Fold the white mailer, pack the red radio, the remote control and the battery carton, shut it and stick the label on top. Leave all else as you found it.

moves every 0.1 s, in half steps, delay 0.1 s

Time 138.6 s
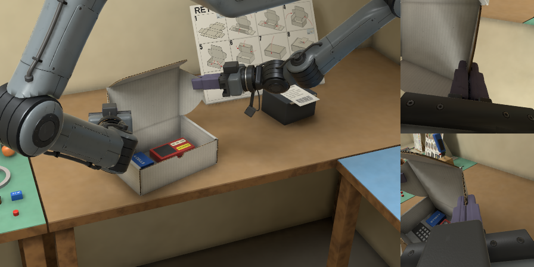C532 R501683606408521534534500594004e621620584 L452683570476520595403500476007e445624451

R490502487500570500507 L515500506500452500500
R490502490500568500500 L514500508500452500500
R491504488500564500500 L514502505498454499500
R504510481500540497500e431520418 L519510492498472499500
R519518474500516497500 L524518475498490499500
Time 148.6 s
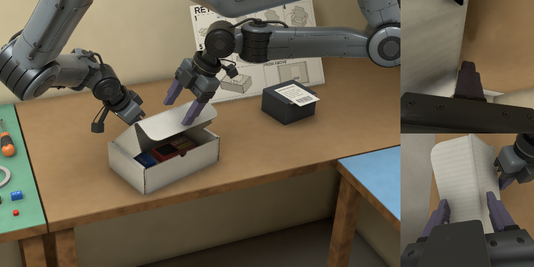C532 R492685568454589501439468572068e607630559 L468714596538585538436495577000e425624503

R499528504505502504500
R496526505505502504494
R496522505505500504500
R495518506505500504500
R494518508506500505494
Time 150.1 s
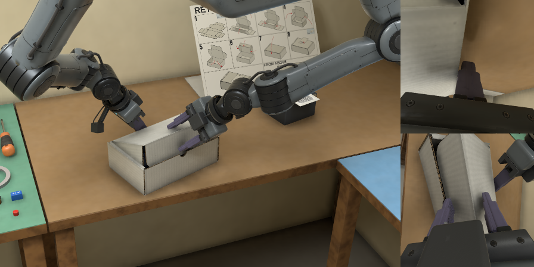C532 R492702569432568528453431555051e609629562 L468714596538585537436495577000e425624503

R507500490469500474515
R510496487460500467500
R511498488463500470503
R511510488479500482500
R510522490
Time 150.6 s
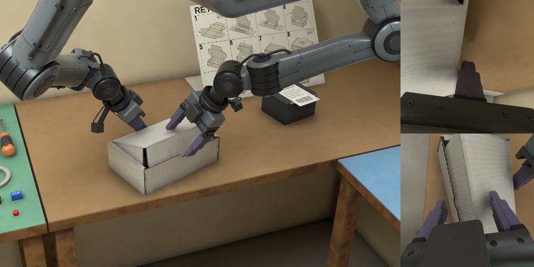C532 R494703566449586508442459570075e608630564 L468714596538585538436495577000e425624503

R510528490
R508528493
R505526494
R504524495
R502520497
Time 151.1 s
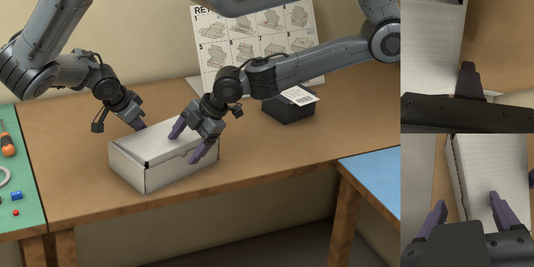C532 R495709564451587505441462571075e607631564 L468714596538585538436495577000e425624503

R501516498
R501512498
R501508498
R501506498
hold
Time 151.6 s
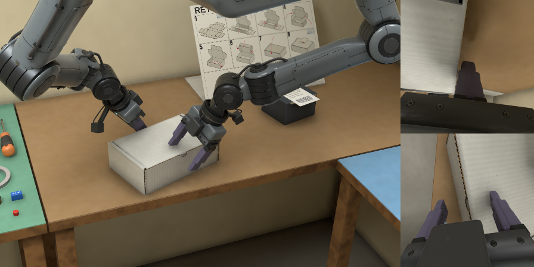C532 R495713564451587505441462571075e606631563 L468714596538585538436495577000e425624503

hold
R501482498 L490488500
R501462498 L480476500
R498452499 L474472501
R508454503500500503493 L474470501
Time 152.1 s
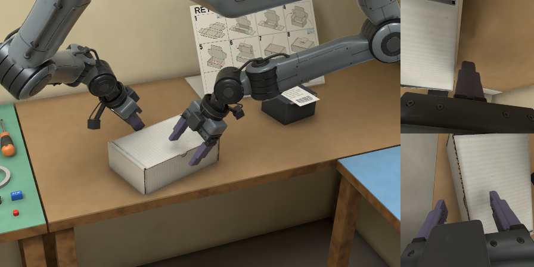C532 R496707564451587505441462571075e608630564 L466711596538585538436495577000e423623503

R551466518501502516500 L475468496504500501500
R596478535501504528486 L476470492508498499500
R617486541504506531500 L482474487508498499500e477484468
R608488543509506532489 L482474484507498500500
R597490548516504529500 L478476479505498504500
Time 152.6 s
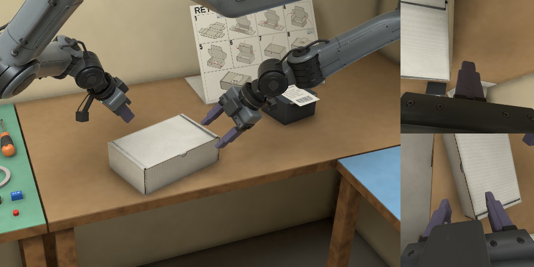C532 R516700571436576509452450572054e627616571 L459702594537583542435490575000e418619497

R594494551521502526492 L485480476505498504500
R592498554526502522500 L490484473502498504500
R588502556529504522493 L490486470501498506500
R583504560533504520500 L491486468
R580508560534502518493 L495490466499500504500
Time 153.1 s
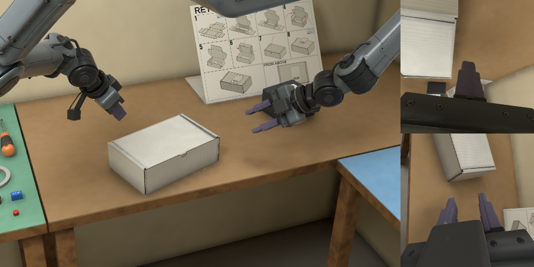C532 R541699586421556525467426559039e641600577 L456697587533583545434486574000e414616487

R580512563534502515500 L494490468498500506500
R580514567534502515497 L496490469498500506500
R580516570534504515500 L496492469498500503500
R582520571532504514500 L497494470498502503500
R584522575530504513500 L496492475498502503500
